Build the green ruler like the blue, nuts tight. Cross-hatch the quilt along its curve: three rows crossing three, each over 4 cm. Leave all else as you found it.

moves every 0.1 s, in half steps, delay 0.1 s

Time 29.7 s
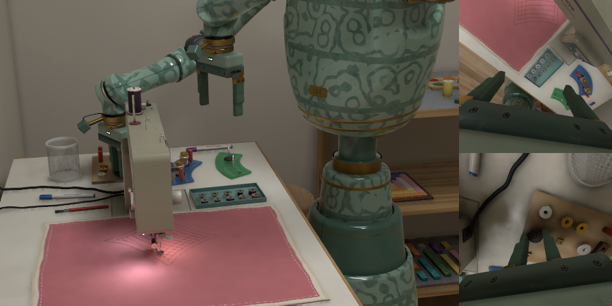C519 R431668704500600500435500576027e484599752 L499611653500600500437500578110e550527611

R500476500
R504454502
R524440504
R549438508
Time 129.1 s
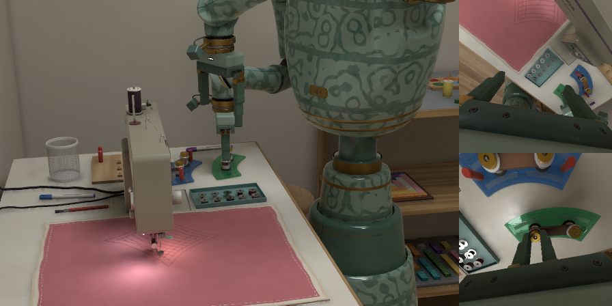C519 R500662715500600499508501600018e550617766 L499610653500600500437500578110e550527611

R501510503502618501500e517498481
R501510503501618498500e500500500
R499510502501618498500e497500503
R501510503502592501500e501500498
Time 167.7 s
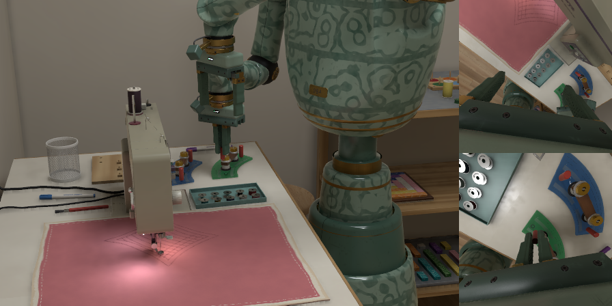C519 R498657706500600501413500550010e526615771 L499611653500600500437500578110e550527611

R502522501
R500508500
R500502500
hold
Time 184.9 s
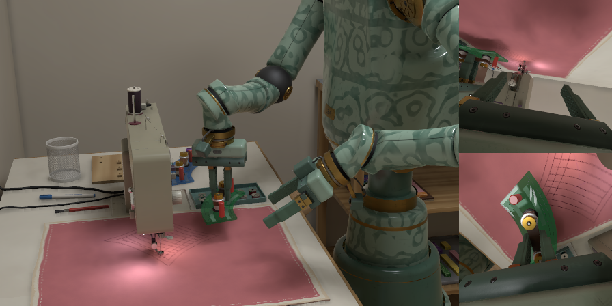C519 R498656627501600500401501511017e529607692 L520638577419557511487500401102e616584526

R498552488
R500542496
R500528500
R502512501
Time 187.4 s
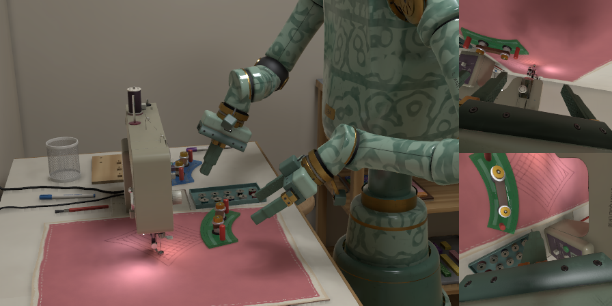C519 R488646646452587488414451488000e529607723 L513644593419558509490500401102e610601540

R481500549497486533500 L466526590500496500500
R482500547495488533500 L467526588500496500500
R483500545495488533500 L468526586500496500500
R486504538497488527500 L470520576
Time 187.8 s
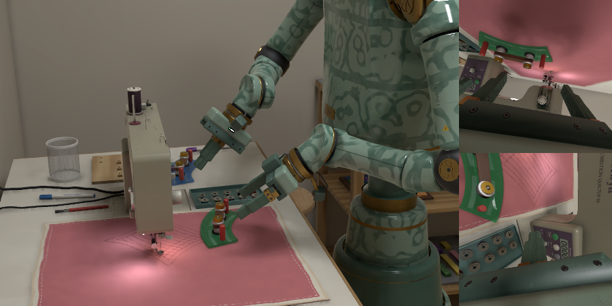C519 R484646656434573480429431482000e531602739 L506650612418557506493500400102e603614559

R490510528498492519500 L476518561500498500500
R496514516498496510500 L489514532
R498512506 L498512510
R500508500 L502510501
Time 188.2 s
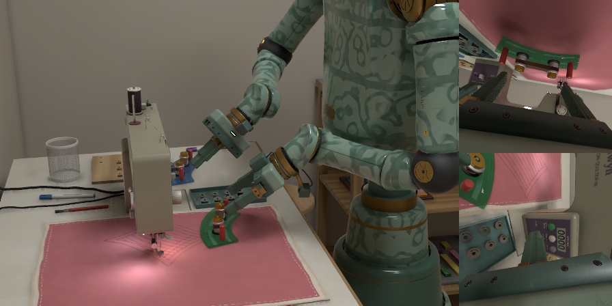C519 R481648662426562474441422480000e533599747 L500654624418557504495499400102e598618572

hold
R500502500
hold
hold
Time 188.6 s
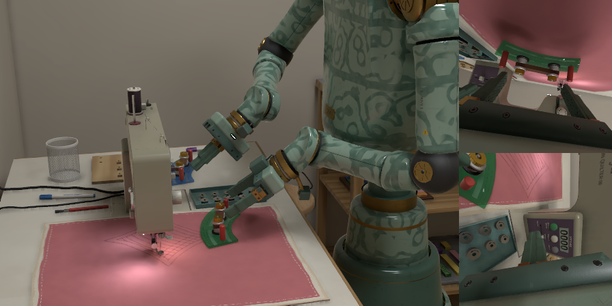C519 R481649662426562474442421480000e534599746 L500655624418557504495500400102e598618572

hold
R493498497 L487504499
R484496496e485494494 L477510499
R478498495 L477516499
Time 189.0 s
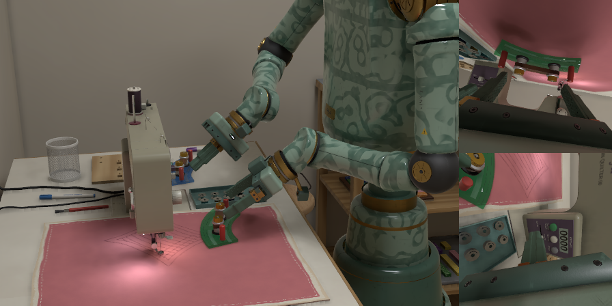C519 R480649662426562474442421480000e533599746 L499656624418557504495500400102e597618573

R477498497 L483518499
R480496496 L487518499
R480496496 L489518500
R478498495 L491520501
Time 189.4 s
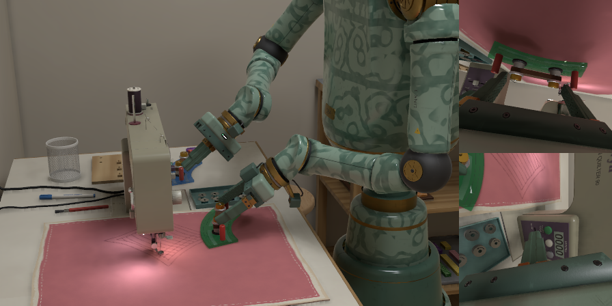C519 R476648661426562474442421480000e530598745 L495660624418557504495500400102e593618574

R480498496 L493518501
R488498497 L496510500
hold
hold
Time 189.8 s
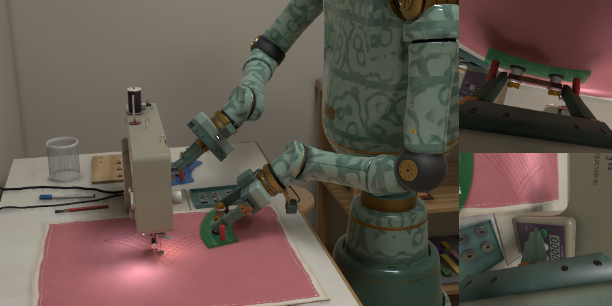C519 R472648660426562474442421480000e529597743 L493663624418557504495500400102e591618574

L502500501500498500484
hold
hold
L500500500
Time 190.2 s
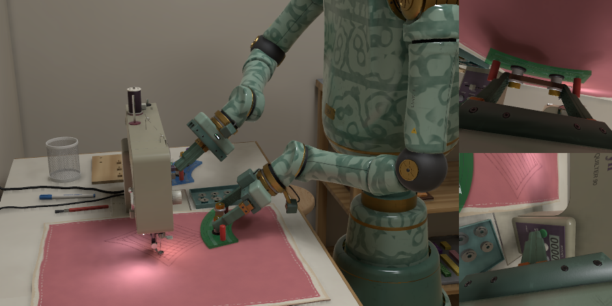C519 R472648660426562474442421480000e529597743 L493663624418557503496500400094e591618575

hold
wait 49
L500498500
L495492496501496498500
L489486491500492500500
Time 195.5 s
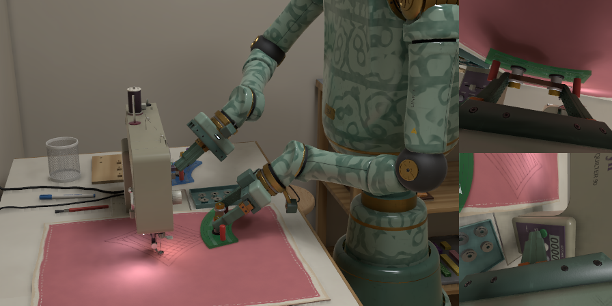C519 R472648660426562474442421480000e529597743 L493663624418558503496500400094e591618575

L476486481499480502500e497504532
L466492468500470500500e492506549
L461498459500464500500
L459498459499462502500
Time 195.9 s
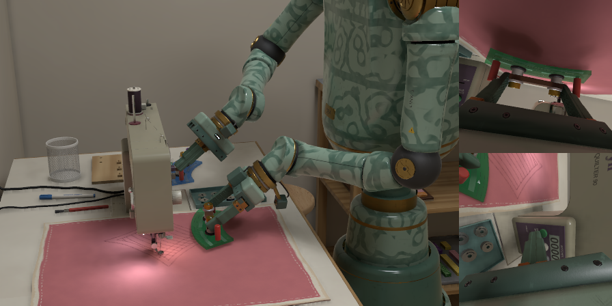C519 R472648660426562474442421480000e529597743 L488661619419558490513500401094e590619581

R500498500 L457498458499462502500
L459498459500462500500
L467498464500468500500
L476498475500476500500
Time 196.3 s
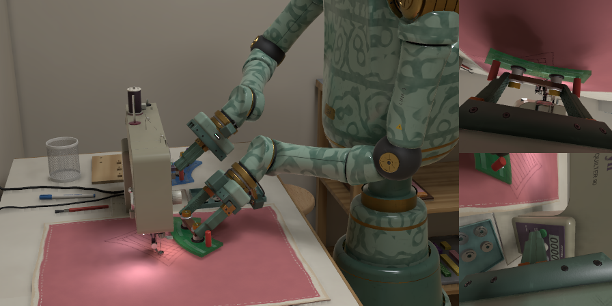C519 R472648660426562474442421480000e528597743 L479661610425558468539500408094e584619592

L487498486500486500500
hold
hold
hold
hold
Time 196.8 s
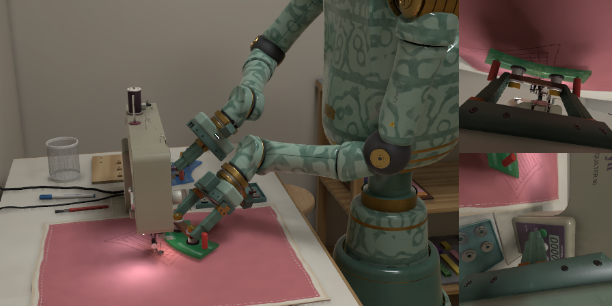C519 R472648660426562474442421480000e528597743 L476661607428558462547500412094e580618596

L500498500
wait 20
L496500490
L493500482498500499500
L490500478
L490500483
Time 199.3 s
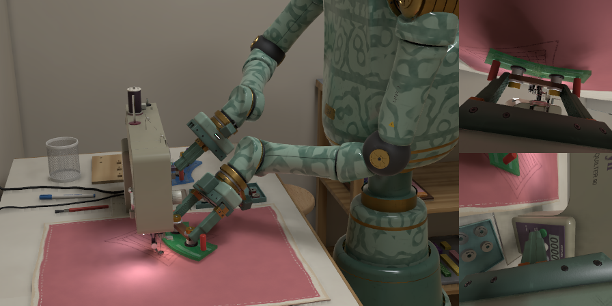C519 R472648660426562474442421480000e528597743 L475661605428558461547500412094e579618595

L494504489500502500500
L500506496
L503506499
L499506502
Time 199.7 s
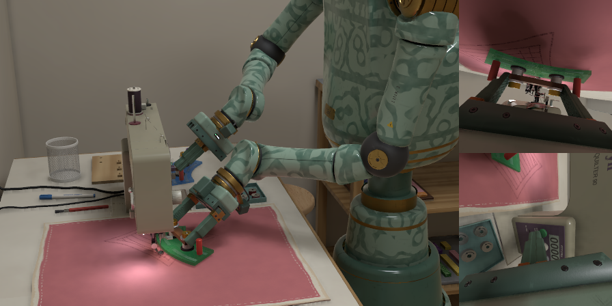C519 R472648660426562474442421480000e528597743 L474662602428558462546500411094e578618593

L491504516
L482502527
L476502531e464488519
L476502527e459488509
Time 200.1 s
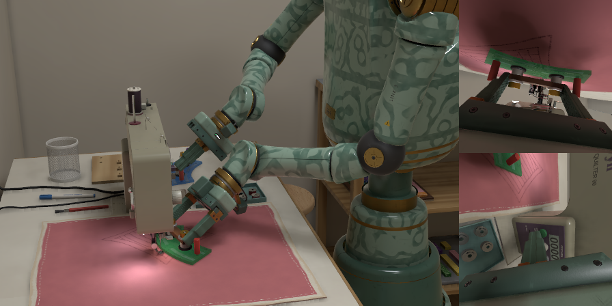C519 R472648660426562474442421480000e529597743 L472663605428557462547500412094e575617595

L478502515e466490503
L484502502
L492502499
hold
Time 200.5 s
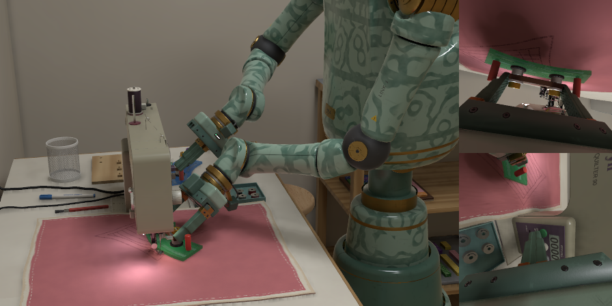C519 R472648660426562474442421480000e529597743 L468663609428558462547500412094e569615596

hold
hold
R492500499 L497504497
R484500497 L497506497
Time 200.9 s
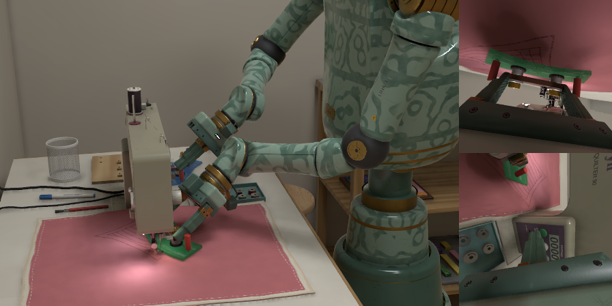C519 R472648660426562474442421480000e529597743 L467663609428558462547500412094e569615596

R486500498 L499506493
R496500498 L502506490
R506500501 L503506488
R512500503 L504506486
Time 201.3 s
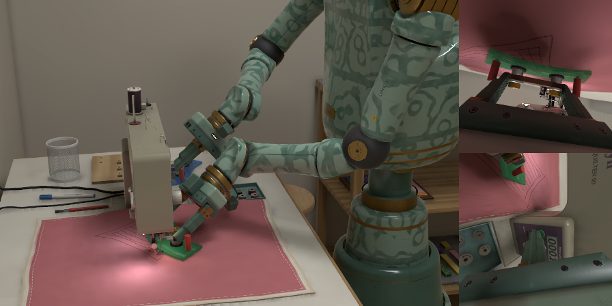C519 R471648660426562474442421480000e528597743 L468663609428558462547500412094e570615596

R508500501 L506506485
R503500499500498500500 L507506483
R501500498 L505506483
L505506483
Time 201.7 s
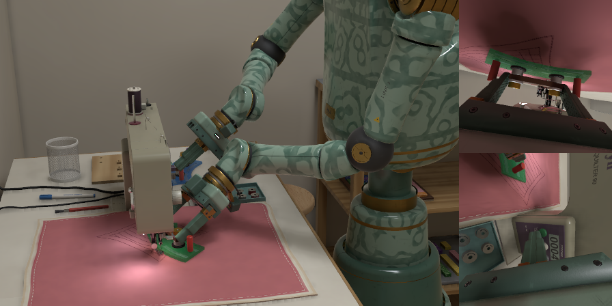C519 R472648660426562474442421480000e529597744 L469663607427558462546500411094e571616594

L504506484
L504506484
L505506483
L505506483
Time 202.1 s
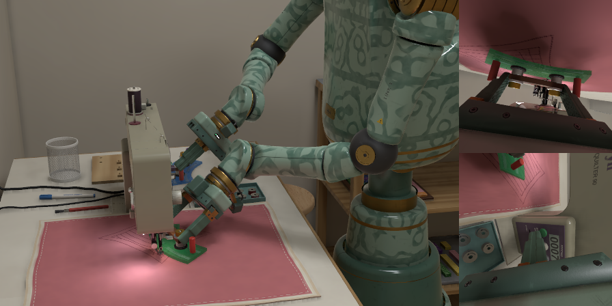C519 R472648660426562473442421479000e529597744 L470663606427558462546500411094e573616593

L504506484
L503506484
L503506482
L505506483
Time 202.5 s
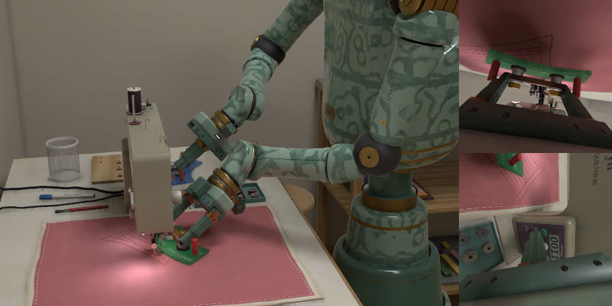C519 R472648660426562473442421479000e529597744 L471663604427558463546500411094e574617591

L503506482
L503506482
L503506482
L503506482
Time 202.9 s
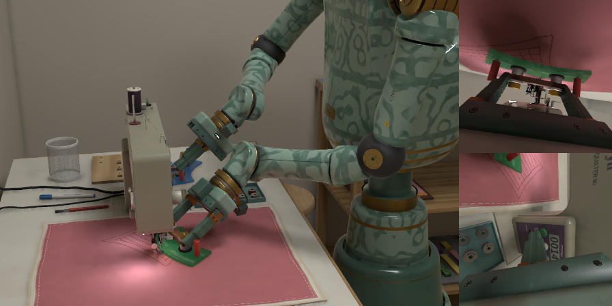C519 R472648660426562473442421479000e529597744 L473663602427558463546500411094e576617590

L503506482
L503506482
L503506482
R498500499 L503506482
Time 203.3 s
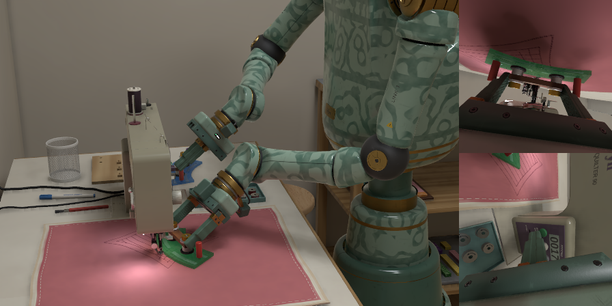C519 R472648660426562473442421479000e529597744 L474663600427558463546500411094e577618588

R490500498 L502506481
R484500496 L501506483
R489500495
L498506488
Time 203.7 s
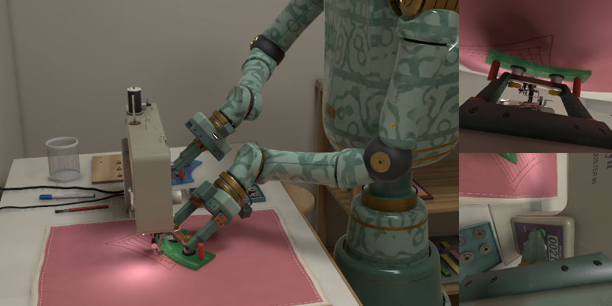C519 R471648660426562473442421479000e528597743 L475663599427558463546500411094e578618587

R504500500
R513500501
R511500500
hold
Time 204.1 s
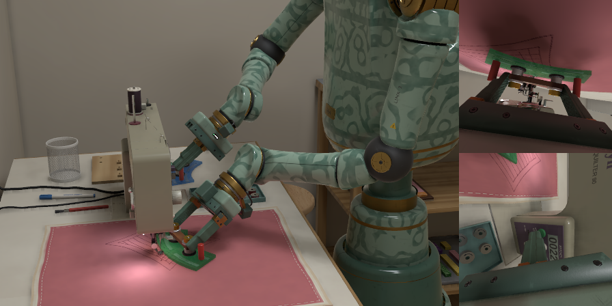C519 R472648660426562473442421479000e528597744 L475663598427558463545500411094e579618587

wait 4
R499502497
hold
R499500497
hold
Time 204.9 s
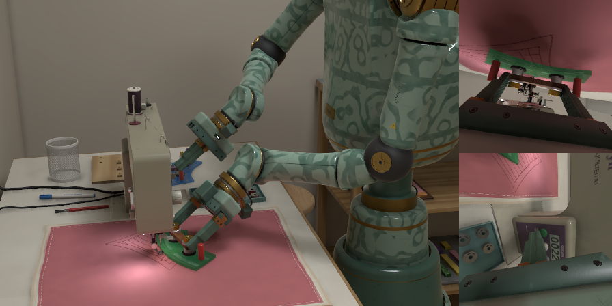C519 R472648660426562473442421479000e529597744 L475663598427558463545500411094e579618587

hold
L498506490
L496506498
L494506508
L494506519
L493504525
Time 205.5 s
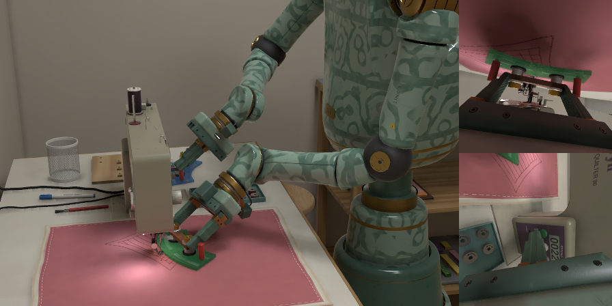C519 R472648660426562473442421479000e529597744 L475663599428557462547500412094e578618588

L497504516499500497500
hold
L502500501
L503496499
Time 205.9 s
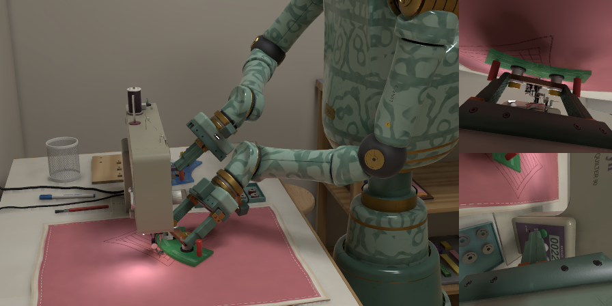C519 R472648660426562473442421479000e529597744 L474663602428557462547500412094e576617591

L504494502
L506492502
L508494506
L512498507
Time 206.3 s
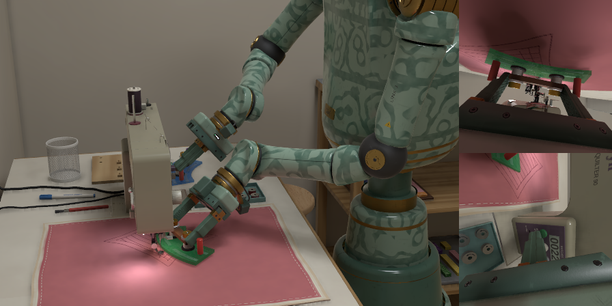C519 R472648660426562473442421479000e529597744 L474662603428558462547499412094e577618591

L508502506
L504504502
L500506500
L499506502
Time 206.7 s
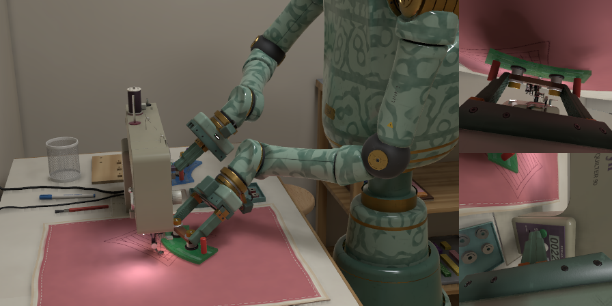C519 R472648660426562473442421479000e529597744 L476663604428558461547499412094e578618591

L490506509
L480504516
L474504521
L471504522
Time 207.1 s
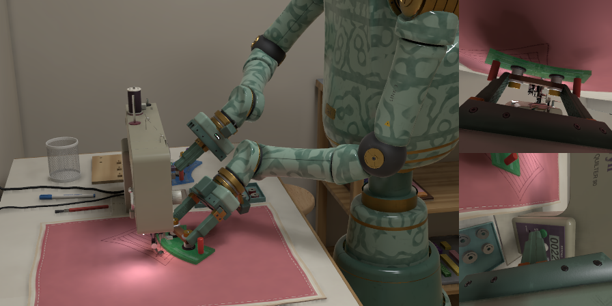C519 R472648660426562473442421479000e529597744 L474663605428557462547500412094e576617593

L475504518
L482504507
L487506501
L488506497
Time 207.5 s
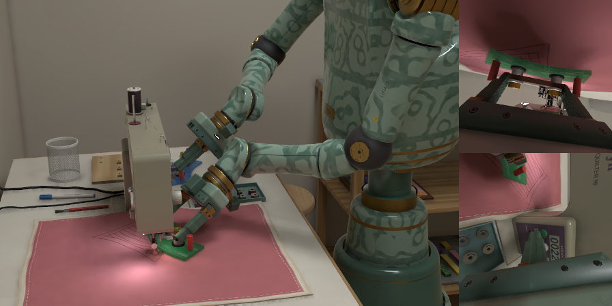C519 R472648660426562473442421479000e529597744 L468663609428557462547500412094e570615596

hold
hold
hold
R490500498
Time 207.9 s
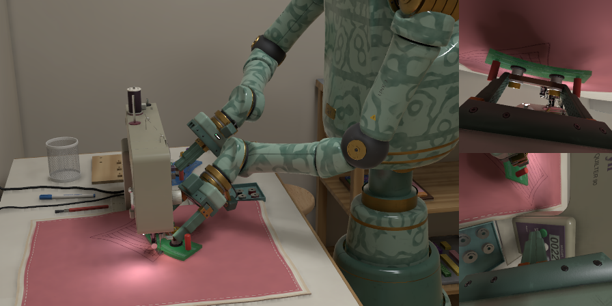C519 R472648660426562473442421479000e529597744 L467663609428558461548500412094e569615597

R484500497
R488500497 L499506493
L502506490
R504500500 L504506486
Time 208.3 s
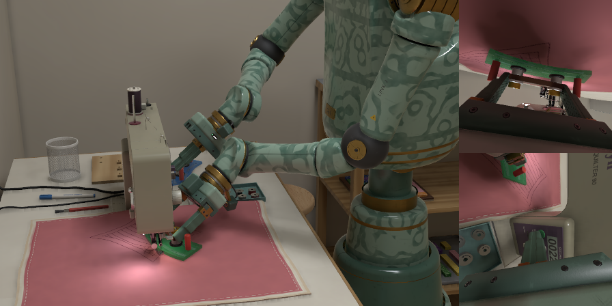C519 R471648660426562473442421479000e528597743 L467663609428558462547500412094e569615596

R511500500 L506506485
R508500501 L506506485
R504500500 L504506484
L504506484
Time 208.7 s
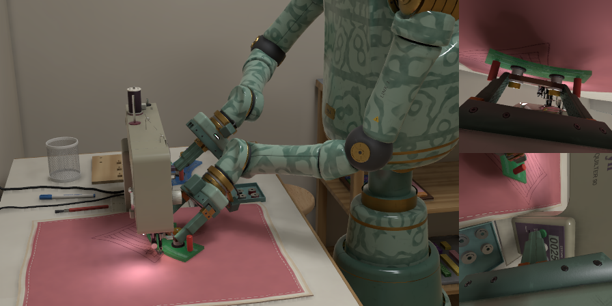C519 R472648660426562473442421479000e529597744 L469663607428558462547500412094e571616595

L505506483
L504506484
L504506484
L504506484
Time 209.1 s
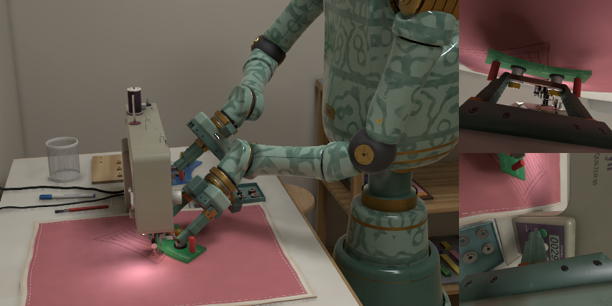C519 R472648660426562473442421479000e529598744 L470663606428558462547500411094e572616594

L505506483
L505506483
L505506483
L504506484
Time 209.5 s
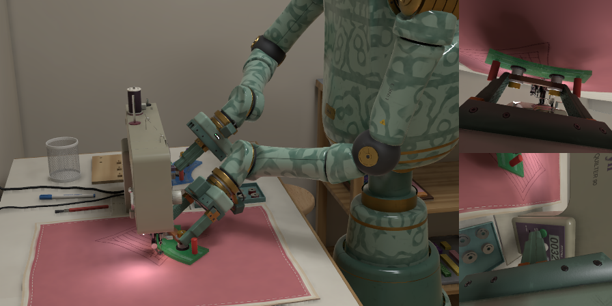C519 R472648660426562473442421479000e529598744 L471663604427558462546500411094e574617592

L504506484
L504506484
L505506483
L505506483
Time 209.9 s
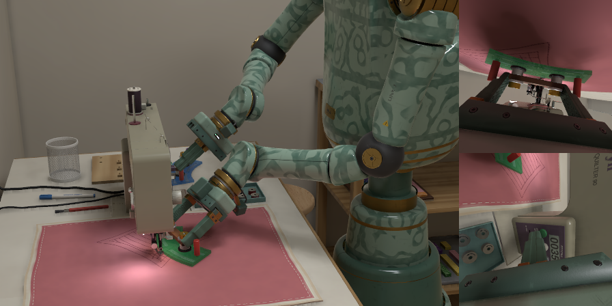C519 R472648660426562473442421479000e529598744 L472663602427557462546500411094e575617591

L504506484
L504506484
L503506484
L503506482
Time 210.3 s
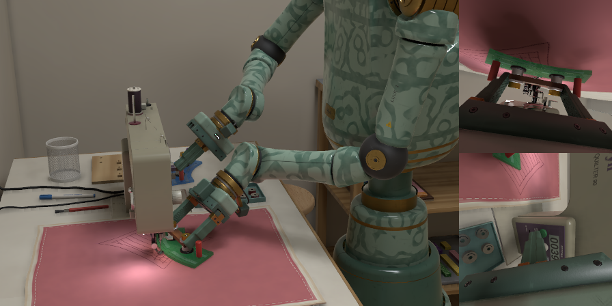C519 R472648660426562473442421479000e529598744 L473663601427557462546500411094e577618589

R498500499 L503506482
R490500498 L503506482
R484500496 L503506484
R488500497 L501506487
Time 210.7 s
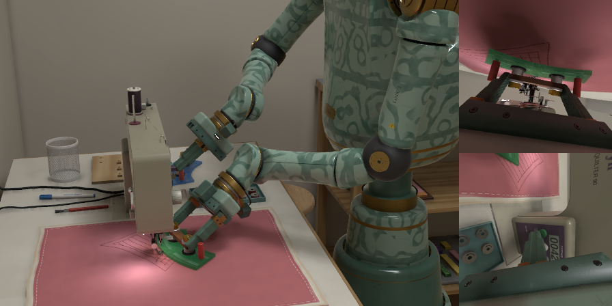C519 R471648660426562473442421479000e528597743 L475663599427558462546500411094e578618587

R496500498
R504500500e497498501
R511500500e501498503
R509500499e502500501
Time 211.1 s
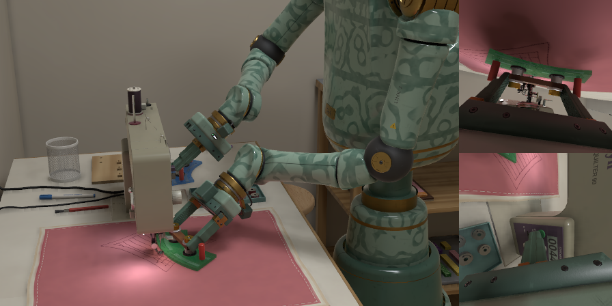C519 R471648660426562473442421479000e528597743 L475663598427557462546500411094e579618587

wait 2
R500500500
hold
L498506495
L499506506
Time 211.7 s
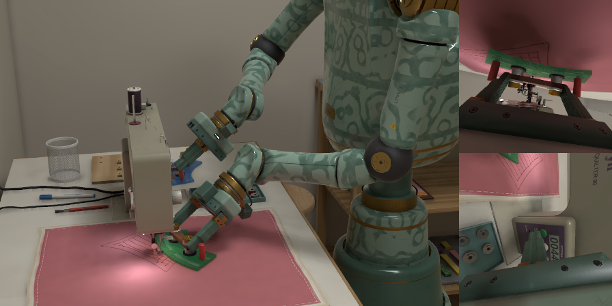C519 R472648660426562473442421479000e528597744 L475663598427557462546500411094e579618587

L501506518
L505506530
L506506531
L505506519
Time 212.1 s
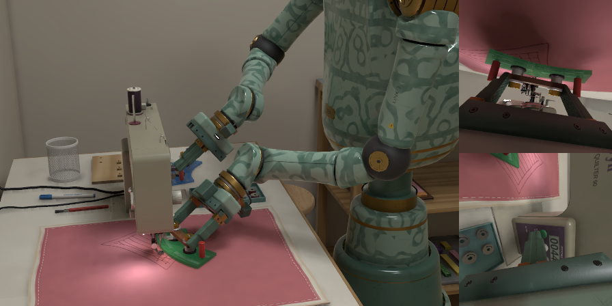C519 R472648660426562473442421479000e528597744 L475663601427557461547500412094e578618590

hold
L503502499
L504498500
L504494502
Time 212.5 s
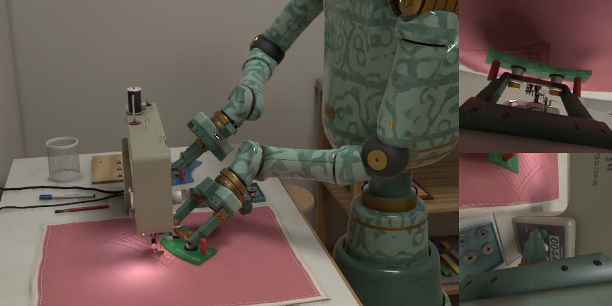C519 R472648660426562473442421479000e528597744 L475663604428557462547500412094e578618591

L506492502
L510494507
L512498507
L508502506
